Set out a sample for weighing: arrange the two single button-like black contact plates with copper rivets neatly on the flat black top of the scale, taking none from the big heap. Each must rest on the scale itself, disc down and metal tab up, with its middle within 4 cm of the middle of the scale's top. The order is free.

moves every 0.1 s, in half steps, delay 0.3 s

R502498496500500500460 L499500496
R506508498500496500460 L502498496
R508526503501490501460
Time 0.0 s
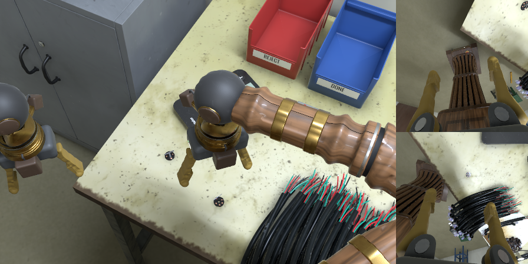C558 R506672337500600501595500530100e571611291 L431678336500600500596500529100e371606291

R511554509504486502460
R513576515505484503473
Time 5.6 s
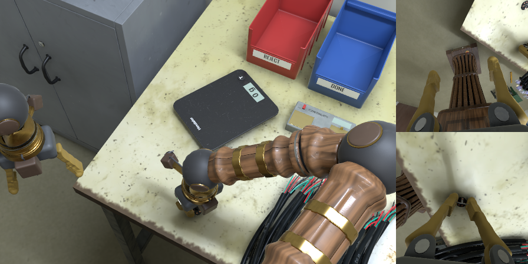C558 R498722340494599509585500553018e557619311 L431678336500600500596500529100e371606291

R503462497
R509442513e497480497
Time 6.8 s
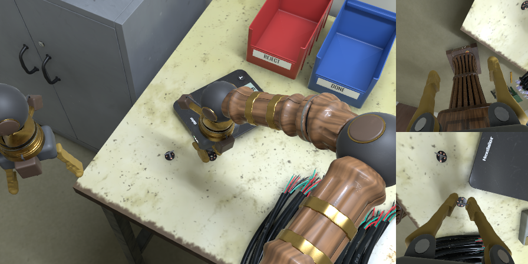C558 R507709369494600508585501553018e555615311 L431678336500600500596500529100e371605291

R533504594
R528516574
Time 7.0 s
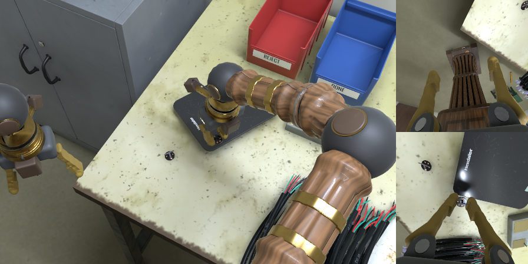C558 R510709380494600508584501554018e552616315 L431678336500600500596500529100e371605291

R521528554501500499500
R514536531
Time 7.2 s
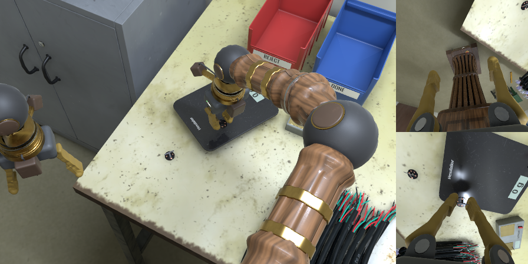C558 R513709390494600508584501554018e547619319 L431678336500600500596500529100e371605291

R508536512
R504528499
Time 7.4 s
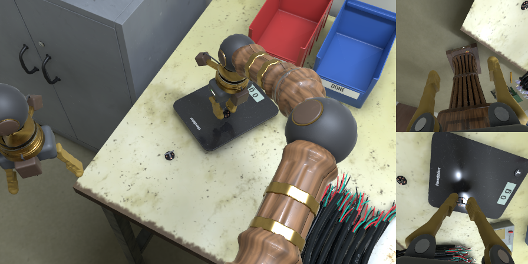C558 R515710397494599508584501554018e542622322 L431678336500600500596500529100e371605291

R502516493
R502506493
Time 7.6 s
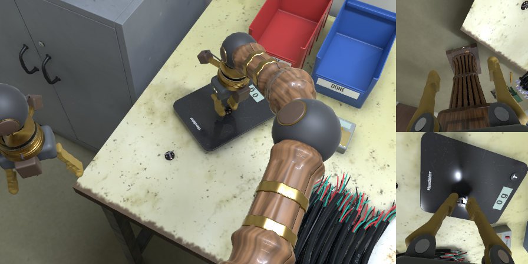C558 R516714400494600508584501554018e538626325 L431678336500600500596500529100e371605291

hold
hold
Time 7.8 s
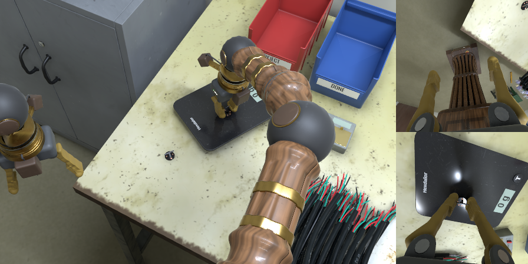C558 R516717400494599508584501554018e537628325 L431678336500600500596500529100e371605291

hold
hold
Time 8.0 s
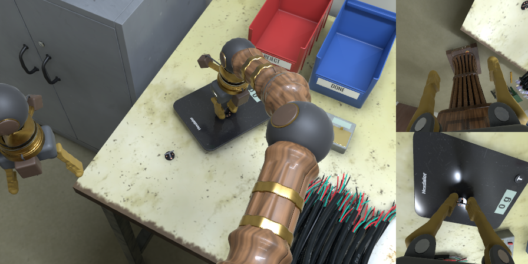C558 R516717400494599508584500554018e536628326 L431678336500600500596500529100e371605291

hold
hold
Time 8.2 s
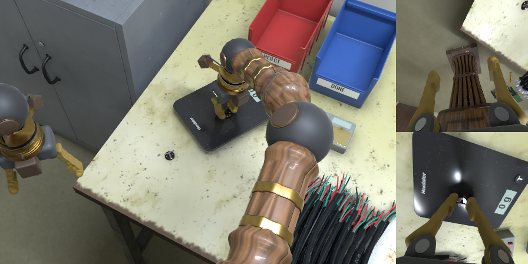C558 R516717401494599508584500554018e536629326 L431678336500600500596500529100e371605291

R499496493
hold
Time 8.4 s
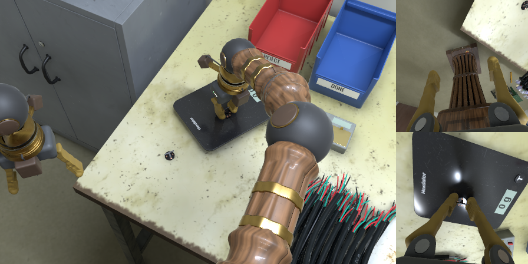C558 R516717401494599508584500554018e536629326 L431678336500600500596500529100e371605291

hold
R502496493
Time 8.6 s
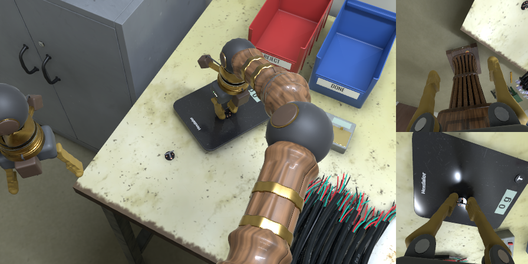C558 R516717400494599508584500554018e536629326 L431678336500600500596500529100e371605291

hold
hold
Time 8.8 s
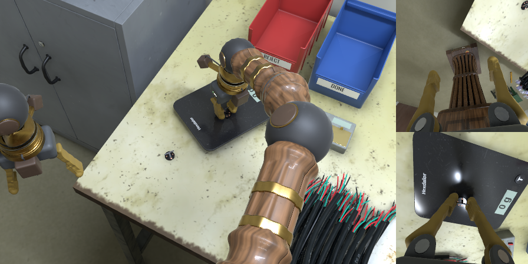C558 R516717401494599508584500554018e536629326 L431678336500600500596500529100e371605291

R502496493501500499522
hold
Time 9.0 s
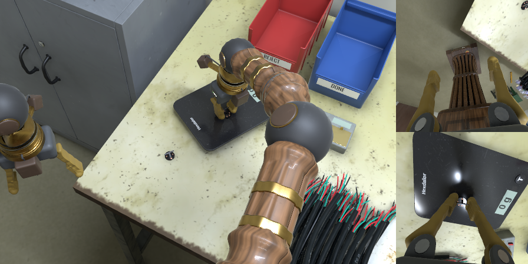C558 R515717401494599508584500554018e536629326 L431678336500600500596500529100e371605291

hold
R502496493500500500500
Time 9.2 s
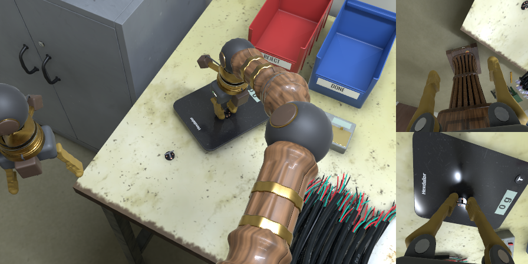C558 R516718401494599508584500554018e536629326 L431678336500600500596500529100e371605291

R502484493
R501462492
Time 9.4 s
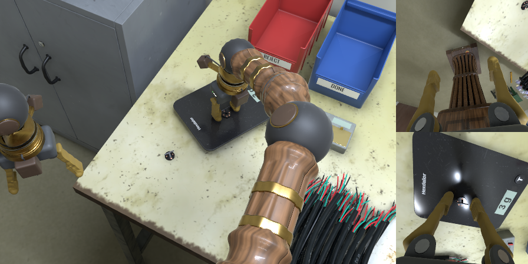C558 R516718401494599509584500554040e536629326 L431678336500600500596500529100e371605291

R486444481e489488502
R461442462503504500500e499476499
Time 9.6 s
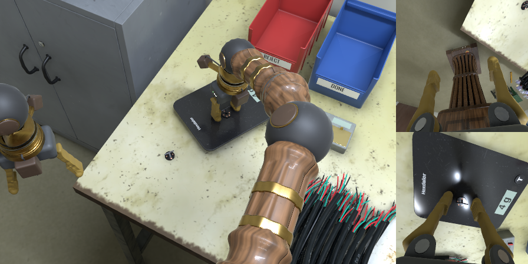C558 R516718401494599509584500554040e536629326 L431678336500600500596500529100e371605291

R433456442504506502500
R412478428507508502500
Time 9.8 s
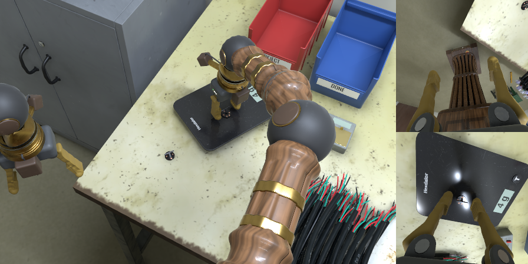C558 R515714400494599509584500554040e537627325 L431678336500600500596500529100e371605291

R403494421508508503500
R401502419507508505500
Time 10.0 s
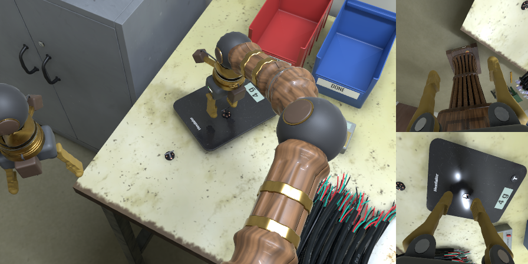C558 R513711398494599509585500553040e539624324 L431678336500600500596500529100e371606291

R408506424505508503500e461484516
R420510434505508503500e459496520
